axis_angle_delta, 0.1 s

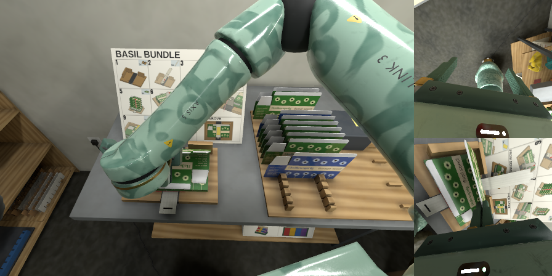R 430 -1 146, 62 -19 -76, 73 -22 65, 2. L 310 586 101, -6 -5 -100, 67 -74 0, 110. Base. Head -15 50. Camera 135 -20 536, 62 -17 -77, -26 -97 0

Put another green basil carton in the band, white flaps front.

right position: 0.7 0.2 -1.1; rotation: 0.82 -0.38 0.42 0.1; gripper: 0.0
left position: 0.0 0.0 0.0
base: 0.0 0.0 0.0
head: 0.1 0.0
